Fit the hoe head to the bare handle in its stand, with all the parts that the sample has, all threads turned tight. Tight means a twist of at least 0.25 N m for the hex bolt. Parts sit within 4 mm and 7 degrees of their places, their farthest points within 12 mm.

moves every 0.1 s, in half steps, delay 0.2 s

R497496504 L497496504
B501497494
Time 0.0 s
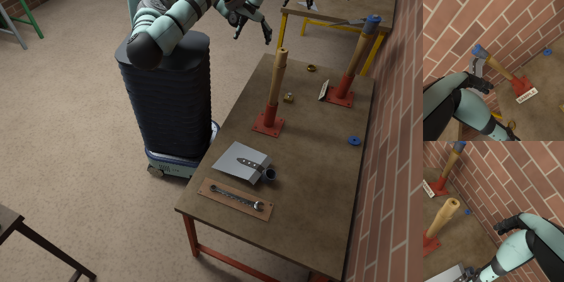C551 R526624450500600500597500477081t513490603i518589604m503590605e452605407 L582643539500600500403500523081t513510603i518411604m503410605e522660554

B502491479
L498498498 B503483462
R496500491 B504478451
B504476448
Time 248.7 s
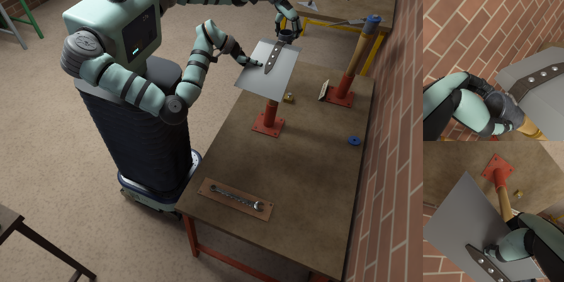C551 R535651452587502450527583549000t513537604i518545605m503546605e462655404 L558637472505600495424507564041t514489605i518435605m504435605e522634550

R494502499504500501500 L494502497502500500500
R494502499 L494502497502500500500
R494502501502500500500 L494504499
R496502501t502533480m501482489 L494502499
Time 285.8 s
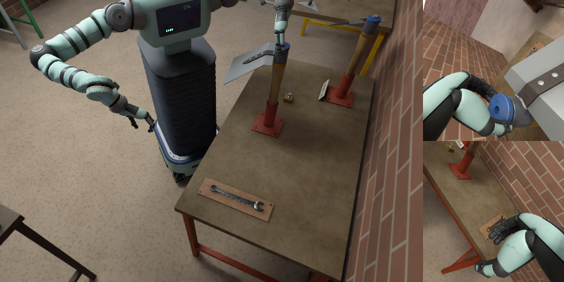C551 R432689417500600501598500481040t512513604i518565605m503565605e348644460 L556646472524597495523500597043t513489605i517434605m504433605e586626558

L499498504
hold
hold
hold
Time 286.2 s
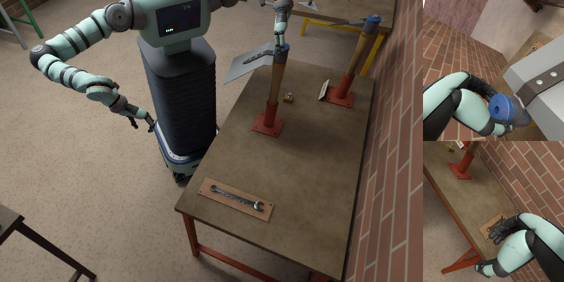C551 R431689417500600501598500481040t512513604i518565605m503565605e348644460 L556647472524597495523500597043t513489605i517434605m504433605e586626558

hold
hold
L502498502
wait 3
Lt499483497i500511499m500507499
Lt500494500i500504500m500502500
Lt500501500i500499500m500499500
Lt500501500m500499500
Lt500501500i500498500m500498500
Lt500502500i500498500m500497500
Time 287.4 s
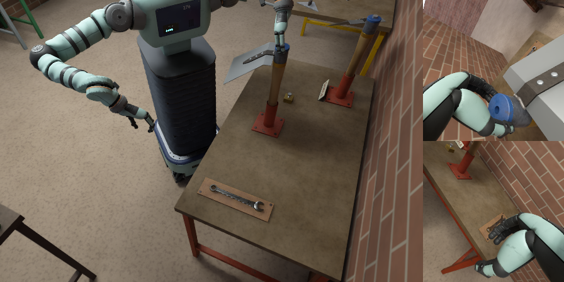C551 R431689417500600501598500481040t512513604i518565605m503565605e348644460 L556647472524597495523500597048t514492605i518432605m503432605e587626558

Lt500505500i500494500m500494500
Lt499510500i500489500m500490500
Li500490500m500490500
hold
hold
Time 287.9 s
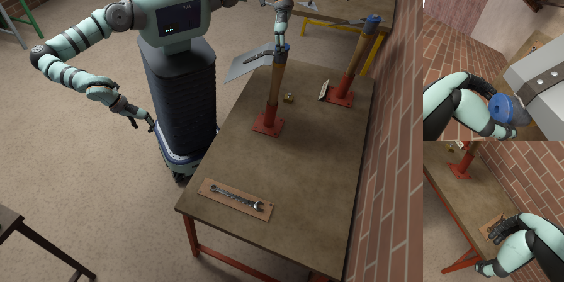C551 R432689417500600501598500481040t512513604i518565605m503565605e348644460 L556647472524597495523500597066t513500605i518422605m503422606e587626558

hold
L500494502
L500482502
L499470504500498502500
L505458507501494506500
